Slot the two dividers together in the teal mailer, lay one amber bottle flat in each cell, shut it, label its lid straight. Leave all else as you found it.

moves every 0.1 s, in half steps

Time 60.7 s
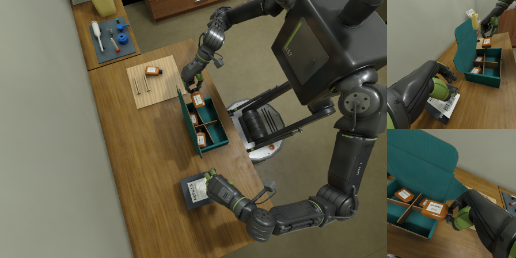C572 R506679349513596475405505469005t515532624i516561625m506545563r490543556l478542551e535669435 L524672262493591542586527456017t515469624i524437625m506437625r490460566l478461559e617658240

R563508401511498498500
R560514402510498500500
R557514408510498500500e490500397
R552512417508498499500e479480416
R541510436506500499500e476470437
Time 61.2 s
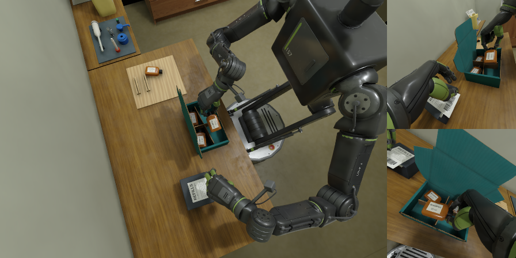C572 R522682323514598485406508468005t515532624i516561625m506545563r490543556l478542551e531669407 L525672261493591542586527456017t515469624i524437625m506437625r490460566l478461559e617658240

R527508456e480472458
R516502478e491484478
R505498497500498500500t506536482i508464480
Rt505533485i506467483
Rt505534484i507466482
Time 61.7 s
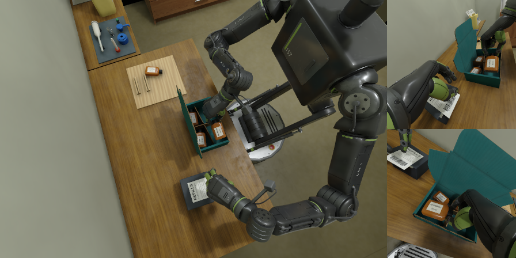C572 R526684317514598487406509468006t515532624i515561625m506545563r490543556l478542551e528666401 L524672262493591542586527456017t515469624i524437625m506437625r490460566l478461559e617658240

R502498502t506537481i508463479
Rt506539480i508461478
hold
R501498504
hold
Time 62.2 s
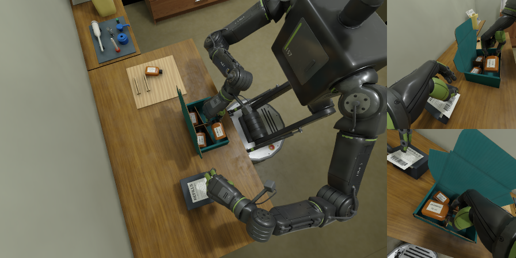C572 R526684318514598487406509468005t515532624i516561625m506545563r490543556l478542551e528666401 L525672262493591542586527456017t515469624i524437625m506437625r490460566l478461559e617658240

hold
hold
R502518500501500508500e495494505
R504540501504500515500e491490509
R502550502504500513500e496498510
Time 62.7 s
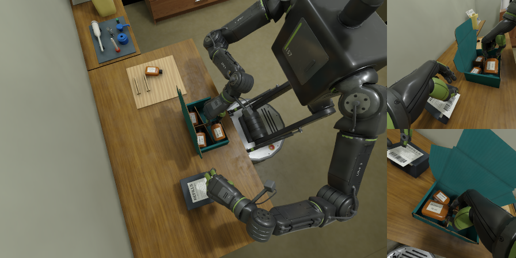C572 R526688317509599488405504468005t515532624i516561625m506545563r490543556l478542551e528665403 L525672262493591542586527456017t515469624i524437625m506437625r490460566l478461559e617658240

R502550500503500509500
R502540498
R504530499t505532485i507466483m500501499r500500499
R502514500t504525490i505473488r500501499l500500499
R502502502t505528488i506471486
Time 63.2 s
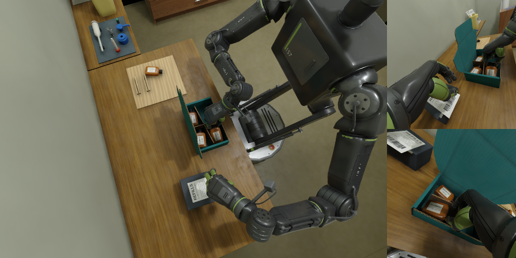C572 R526698317505599489405501468006t515532624i515561625m506546562r490543556l478542551e529667404 L525672262493591542586527456017t515469624i524437625m506437625r490460566l478461559e617658240

Rt505532486i507467484
Rt505536483i508464481l501500501
Rt503529488i506470486l500500501
Rt501511497i502490497l500500501
R502496502t500499500i500501500l500500499
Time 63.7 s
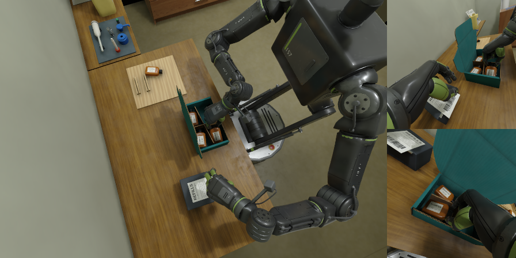C572 R526698317505599489405501468007t516531624i515561625m506546562r490544555l478542551e529667404 L524672262493591542586527456017t515469624i524437625m506437625r490460566l478461559e617658240

Rt500497500i500504500l500500499
R500494502t500495500i499505500
R502472502t500485500i500515500m500501503r500500503l501499503
R501444506500498500500t499484500i499512500m500499505r500498504l502497504
R490428527498490500500t499490500i500508500m500498508r500498505l501499505
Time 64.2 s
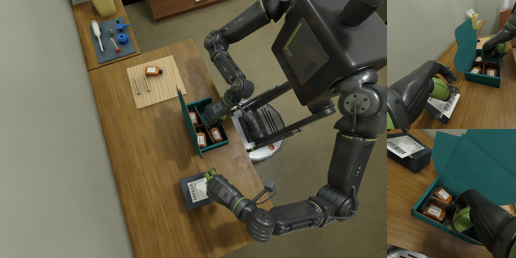C572 R526692317505599489405501467026t516519624i515575626m506546564r490543557l478541552e528666403 L524672262493591542586527456017t515469624i524437625m506437625r490460566l478461559e617658240

R475432553498482500500t499498500m500499506r500497507l500499503e470464558
R458456586498472500500m500500506r500499504l500501504e476464612
R448482609496464499500t500502500m500499505r500500503l501499504e496468651
R443494618496460499500r500500502l501499504e516464665
R443496616496460499500e530454655
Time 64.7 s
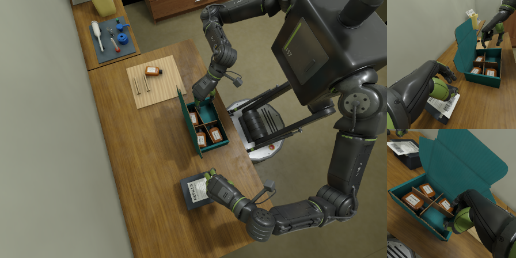C572 R514683340509599489418501443027t515517624i515576626m506543574r490541564l479539558e525656434 L524672262493591542586527456017t515469624i524437625m506437625r490460566l478461559e617658240

R438500612496460497500
R430504606496458497500r500499501
R419504602496456499500
R413506600496458499500
R406508592496458499500
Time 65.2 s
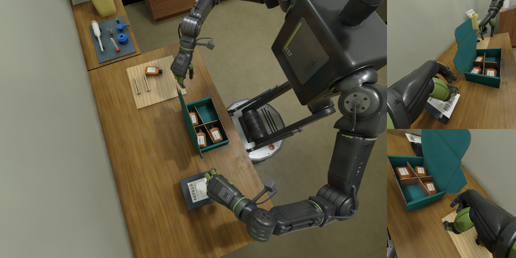C572 R493684368515598490445500416027t515517624i515576626m506543574r490540566l479539559e533644461 L525672262493591542586527456017t515469624i524437625m506437625r490460566l478461559e617658240

R404512584496456499500
R409514577496456499500
R412514571496460499500
R423514561498466500500
R437514551498472500500
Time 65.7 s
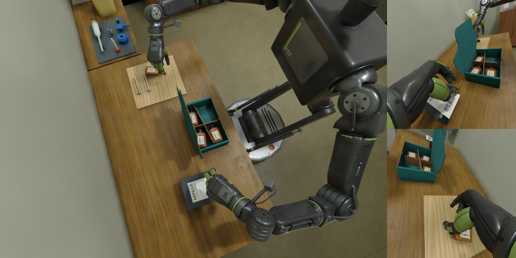C572 R468688388520598492479497402027t515517624i515576626m506543574r490540566l479539559e526644451 L524672262493591542586527456017t515469624i524437625m506437625r490460566l478461559e617658240

R444514546500474500500
R460522536500480500500
R481538519
R494540509502496502500
hold
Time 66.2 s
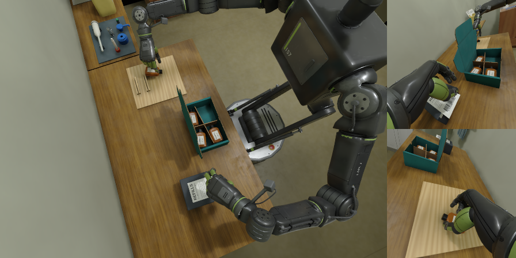C572 R459696395522597494494495400027t515517624i515576626m506543574r490540566l479539559e519643437 L524672262493591542586527456017t515469624i524437625m506437625r490460566l478461559e618658240

R502502502
hold
hold
R502516500500500498500t500505500i500494500
R502534498
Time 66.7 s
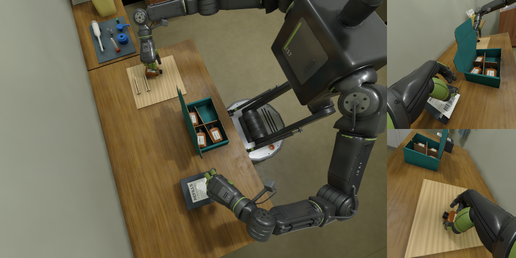C572 R459699395522597495494496400024t515519624i515574626m506543574r490540566l479539559e519643436 L525672262493591542586527456017t515469624i524437625m506437625r490460566l478461559e618658240

R502538498i500494500
R502532500t500504500i500494500
R502518502i500494500
R502506500500500500500t500504500i500494500
R502498500t500504500i500493500
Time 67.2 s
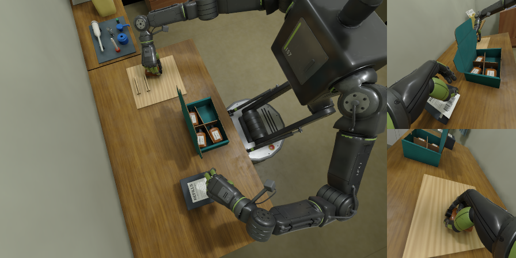C572 R459705395523597495494496400014t515525624i515565626m506543574r490540566l479539559e518645432 L524672262493591542586527456017t515469624i524437625m506437625r490460566l478461559e618658240

Rt500504500i501493500
Rt500504500i501493500
Rt500501500i501493499
Rt501515496i502484494m500500499r500500499l500500499
Rt503530488i506470485m500500497r500500497l500500498
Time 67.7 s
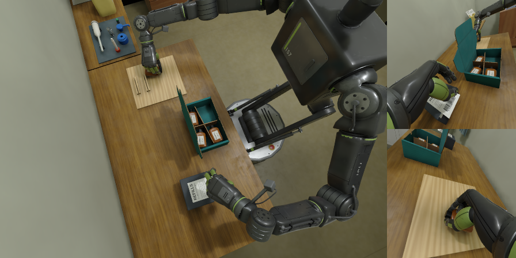C572 R459705395522597495494496400009t515527624i516558626m506543574r490540565l479539559e518645432 L524672262493591542586527456017t515469624i524437625m506437625r490460566l478461559e618658240

Rt505543479i508461476l501500497
Ri508463477m500500497r500500497
Ri508461476m500500497r500500497l501501497
Rt504535485i507467482m500500497
Rt503527490i505473487m500500497r500500497l500500498
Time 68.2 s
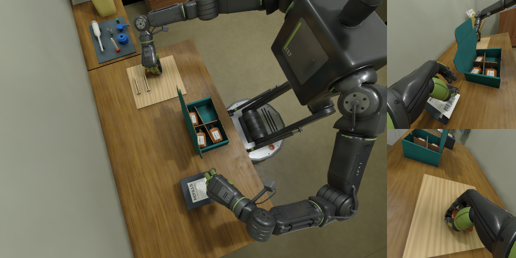C572 R459705395523597495494496400007t515529624i516558625m507543569r490540561l479540555e518645432 L524672262493591542586527456017t515469624i524437625m506437625r490460566l478461559e618658240

Rt502520494i503480492m500500497r500501497l500500498
R502496500m500500497l500500498
Rm500500497r500501497l500501498
hold
Rt503521493m500500497r500501498l500501499
hold
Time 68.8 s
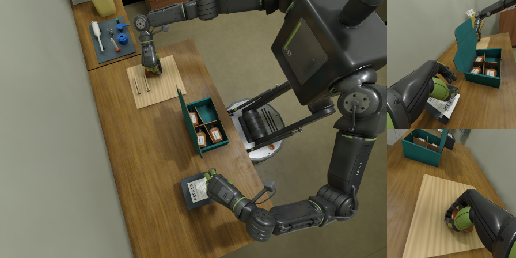C572 R459705395523597495494496400008t515528624i516558626m507544565r490541557l479540552e518645432 L524672262493591542586527456017t515469624i524437625m506437625r490460566l478461559e618658240

hold
R504472501m500501499r499502499l500501499
R507444497500502500500
R518428487500506500500e514486553
R537426473498512498500t503523492i504479491
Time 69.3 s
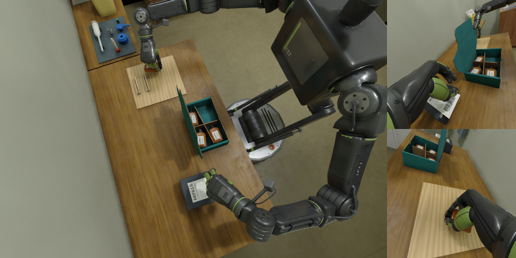C572 R461693393522597494491496400008t516528624i516558626m507545563r490543556l478542551e520643439 L524672262493591542586527456017t515469624i524437625m506437625r490460566l478461559e618658240

R556436456499518496500t503528490i505475488
R570450442497524493500t504533486i506469484
R582454432497528491500t504537484i506466481
R586454429497530491500t505540481i508463478
R589452427497530493500t505542479i508461476e522488538
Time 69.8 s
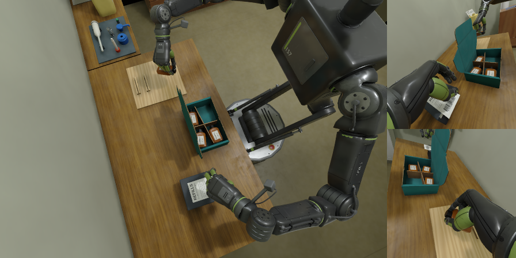C572 R482680376526596488467497406007t516529624i516558625m507545563r490543556l478542551e529643455 L524672262493591542586527456017t515469624i524437625m506437625r490460566l478461559e618658240

R589452427497530491500e514482529
R586452429497530491500e506486515
R588454429497530491500
R586454431497530491500
R586454429497530491500
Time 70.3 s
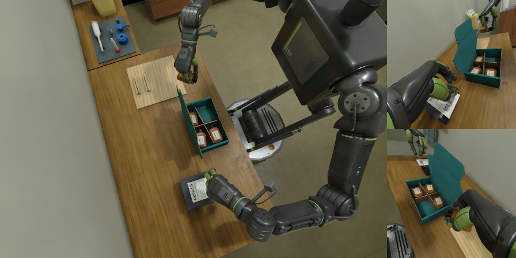C572 R505668357527594479442499419007t515529624i516558626m507545563r490543556l478542551e530640459 L524672262493591542586527456017t515469624i524437625m506437625r490460566l478461559e617658240

R585462426497532491500
R583472422498538489500
R565508425496542487500
R540544427496548487500
R518570436494548487500
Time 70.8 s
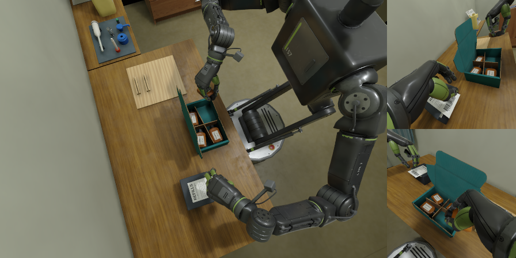C572 R522670336526591466416504446007t515529624i516558626m507545563r490543556l478542551e523647442 L524672262493591542586527456017t515469624i524437625m506437625r490460566l478461559e617658240

R504580448494544489500
R498574463495534491500
R498554475497526493500
R500528488
R501508496500504500500
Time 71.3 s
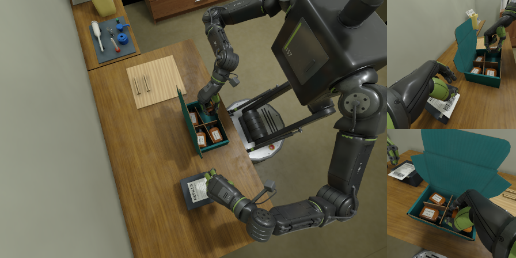C572 R522685328522588458406508467007t515529624i516558626m507545563r490543556l478542551e527661431 L525672262493591542586527456017t515469624i524437625m506437625r490460566l478461559e617658240

R500500502500502500500
hold
hold
R502514500500500502500
R502536500500502502500e510512504
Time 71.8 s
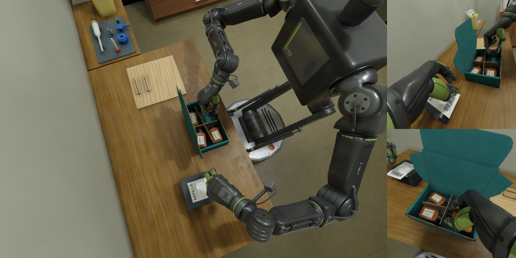C572 R522688327522588458406508468007t515529624i516558626m507545563r490543556l478542551e527662431 L525672262493591542586527456017t515469624i524437625m506437625r490460566l478461559e617658240

R504550501500502502500
R501552504
R501544506
R499534506t507541479
R499518504
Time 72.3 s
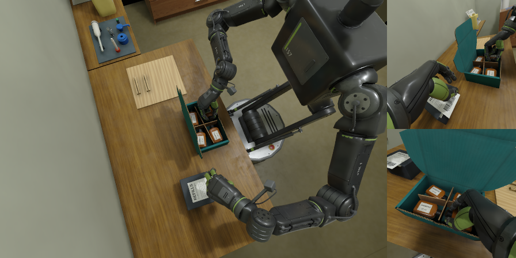C572 R522700328521588458405507469007t516529624i516558626m507545563r490543556l478542551e532666433 L525672262493591542586527456017t515469624i524437625m506437625r490460566l478461559e617658240

hold
hold
R502498502
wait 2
R499498504
hold
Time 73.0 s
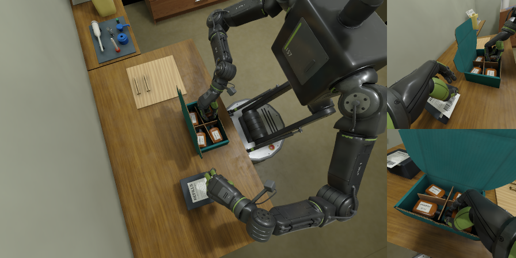C572 R521700328521588458405507469007t516530624i516559626m507545563r490543556l478542551e532667433 L524672262493591542586527456017t515469624i524437625m506437625r490460566l478461559e617658240

hold
R502498502
hold
Rt503526490i505474488
R502496502t501505499i501495499
Rt500498500i500502500
Rt500497500i500504500
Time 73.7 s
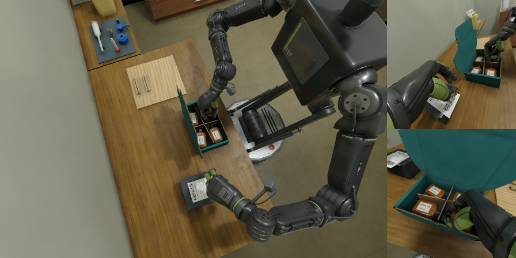C572 R521700328521588458405507469010t517528624i516561626m507545563r490543556l478542551e532667433 L524672262493591542586527456017t515469624i524437625m506437625r490460566l478461559e617658240

R502490502t500493499i500509499m500500502r500499501l500499501
R502464502t499494500i500509499r500499502
R504434503t498494500i499506499m500499507r500498506l501498505e477474492
R504412503t498500501i499502500m500500506r500499504l501499504e468464487
R506400503t499503500i499499500m500500506r500497504l501498504e465460480
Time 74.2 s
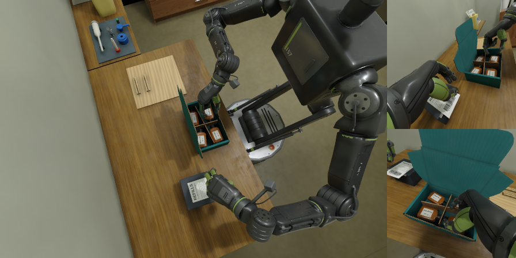C572 R522685328520588457405507469020t515522624i515569625m507544569r490541561l478540555e528662432 L525672262493591542586527456017t515469624i524437625m506437625r490460566l478461559e617658240

R510396504m499500505r500499505l501499503e465458476
R514406504m499499504e469460477
R512426504t500501500
R507448505r500500502l500500502
R503474505r500500501
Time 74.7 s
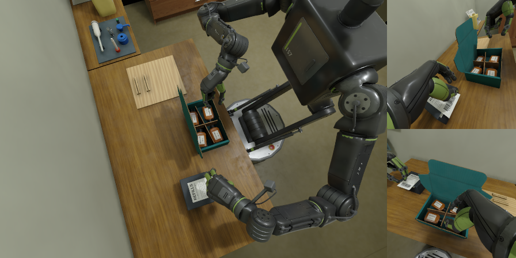C572 R524665329520588458405507469016t515525624i515569625m506543573r490540566l479539559e521652426 L525672262493591542586527456017t515469624i524437625m506437625r490460566l478461559e617658240

Rm500501501
hold
hold
R495504503509500506500t500498500i500502500
R487512506523498510500
R479520507534498516500
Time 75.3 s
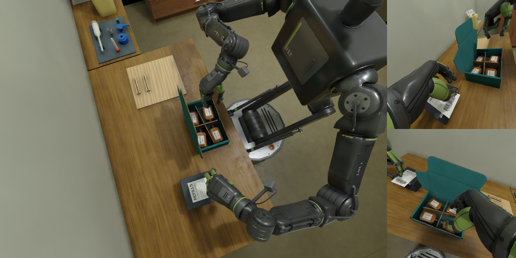C572 R522667330516593468405506469019t515523624i515571625m506544574r490540566l479539559e519650424 L525672262493591542586527456017t515469624i524437625m506437625r490460566l478461559e617658240

R474526508542496519500
R474528510545496519500
R472530510547496520500
R472532510547496522500e484460447
R472532510547496522500e482442447
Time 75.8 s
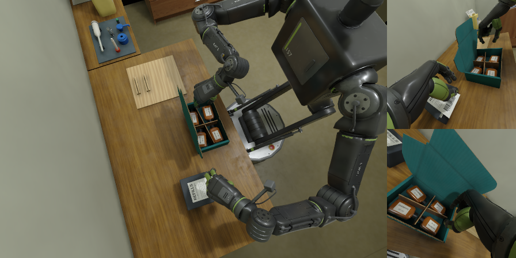C572 R513676333497599510406501467019t515523624i515571625m506544574r490540566l479539559e515642411 L524672262493591542586527456017t515469624i524437625m506437625r490460566l478461559e617658240

R474532510547498522500e485436443
R472536510547498522500e489434440
R474550512540496518500e498462449
R477562517530498513500e503494466
R485562516517498507500
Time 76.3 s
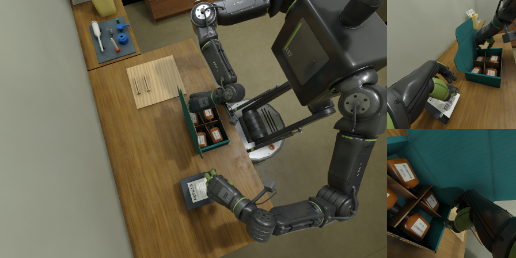C572 R505689338481587545407498464019t515523624i515571625m506544574r490540566l479539559e513630397 L525672261493591542586527456017t515469624i524437625m506437625r490460566l478461559e617658240

R492550511
R497526508
R501508504
hold
hold
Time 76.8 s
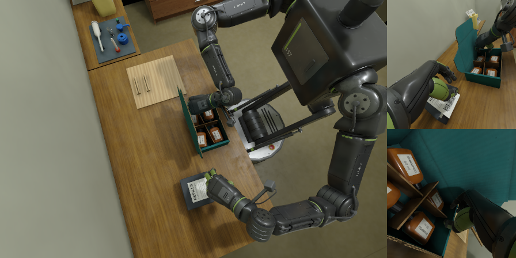C572 R504695338480587545407498464019t515523624i515571625m506544574r490540566l479539559e514634397 L525672262493591542586527456017t515469624i524437625m506437625r490460566l478461559e617658240

R502498502
R499502504
R499506504
R499508504
R499510504
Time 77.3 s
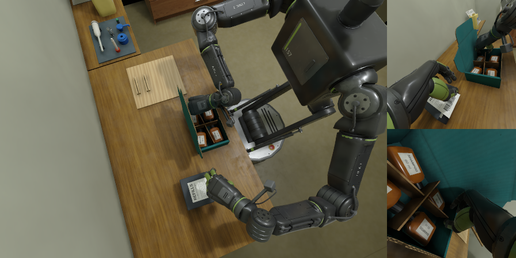C572 R504696339480587545407498464019t515523624i515571625m506544574r490540566l479539559e514634398 L524672262493591542586527456017t515469624i524437625m506437625r490460566l478461559e617658240

R499510506
R499510506
R499508504
R501508504
R501510504
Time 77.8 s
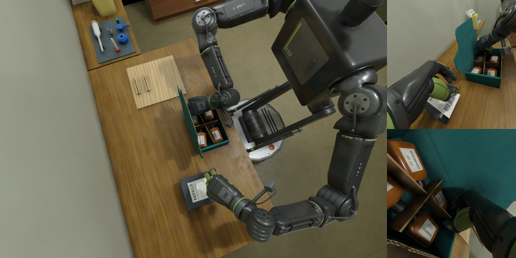C572 R503700339480587545407498464019t515523624i515571625m506544574r490540566l479539559e514636398 L524672262493591542586527456017t515469624i524437625m506437625r490460566l478461559e617658240

R499510506
R499508506
R501508504
R501510504
R502508502
